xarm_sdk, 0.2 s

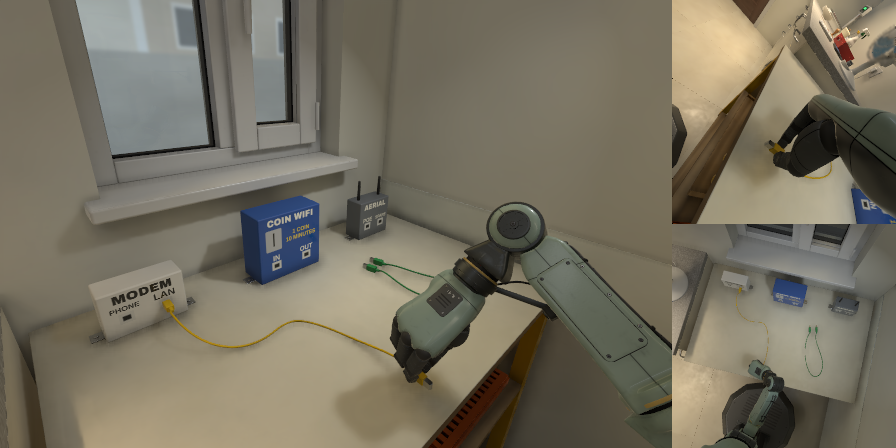R 370 100 45, 24 -2 -97, -1 100 -2, 0, tips 19 41 148, 22 67 150, 8 54 76, -13 52 68. Base. Camera 102 434 472, 77 -49 -40, -53 -85 3
arm.set_servo_cartesian([370.4, 100.2, 45.3, -178.7, 13.8, -179.3])
arm.set_gripper_position(1)
arm.move_thumb(18.6, 41.2, 148.2)
arm.move_index(22.0, 67.2, 150.2)
arm.move_middle(7.8, 53.7, 76.3)
arm.move_ring(-13.4, 52.2, 67.7)
base.move(0.0, 0.0, 0.0)

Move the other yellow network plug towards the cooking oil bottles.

arm.set_servo_cartesian([391.4, 108.3, 50.5, -178.1, 13.8, -188.7])
arm.set_gripper_position(0)
arm.move_thumb(22.7, 58.1, 142.6)
arm.move_index(24.3, 50.1, 143.9)
arm.move_middle(7.8, 53.6, 76.1)
arm.move_ring(-13.4, 52.3, 67.7)
base.move(0.2, 0.0, 0.0)
